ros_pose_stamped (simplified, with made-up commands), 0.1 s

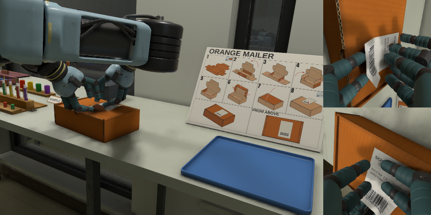R 510 -16 949, -18 50 -84, 29 -79 -53, 14, tips 19 -17 131, 19 13 130, -19 14 130, -19 -17 131. L 438 -25 960, 73 -3 -69, 69 -1 73, 27, tips 19 20 131, 19 -24 130, -19 -21 131, -19 20 131. Base. Camera -94 -625 1174, 81 52 -27, 55 -83 5
right_pose: {position: {x: 0.5101, y: -0.0161, z: 0.9494}, orientation: {x: -0.946, y: -0.169, z: 0.046, w: 0.275}}
right_gripper: {position: 0.0135}
right_thumb: {thumb_x: 0.0188, thumb_y: -0.0169, thumb_z: 0.1309}
right_index: {index_x: 0.0186, index_y: 0.0128, index_z: 0.1300}
right_middle: {middle_x: -0.0186, middle_y: 0.0136, middle_z: 0.1302}
right_ring: {ring_x: -0.0186, ring_y: -0.0166, ring_z: 0.1314}
left_pose: {position: {x: 0.4384, y: -0.0253, z: 0.9601}, orientation: {x: 0.656, y: 0.643, z: 0.271, w: 0.289}}
left_gripper: {position: 0.0274}
left_thumb: {thumb_x: 0.0187, thumb_y: 0.0200, thumb_z: 0.1310}
left_index: {index_x: 0.0186, index_y: -0.0236, index_z: 0.1304}
left_middle: {middle_x: -0.0186, middle_y: -0.0207, middle_z: 0.1311}
left_ring: {ring_x: -0.0186, ring_y: 0.0204, ring_z: 0.1309}
base: {forward: 0.0000, left: 0.0000, turn_left: 0.000}

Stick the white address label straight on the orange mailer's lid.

right_pose: {position: {x: 0.5112, y: -0.0167, z: 0.9418}, orientation: {x: -0.946, y: -0.169, z: 0.047, w: 0.273}}
right_gripper: {position: 0.0384}
right_index: {index_x: 0.0186, index_y: 0.0371, index_z: 0.1349}
right_middle: {middle_x: -0.0186, middle_y: 0.0357, middle_z: 0.1343}
right_ring: {ring_x: -0.0186, ring_y: -0.0167, ring_z: 0.1313}
left_pose: {position: {x: 0.4357, y: -0.0251, z: 0.9609}, orientation: {x: 0.662, y: 0.638, z: 0.273, w: 0.281}}
left_gripper: {position: 0.0255}
left_thumb: {thumb_x: 0.0188, thumb_y: 0.0195, thumb_z: 0.1311}
left_index: {index_x: 0.0186, index_y: -0.0212, index_z: 0.1298}
left_middle: {middle_x: -0.0186, middle_y: -0.0199, middle_z: 0.1311}
left_ring: {ring_x: -0.0186, ring_y: 0.0205, ring_z: 0.1308}
base: {forward: 0.0001, left: 0.0000, turn_left: 0.000}
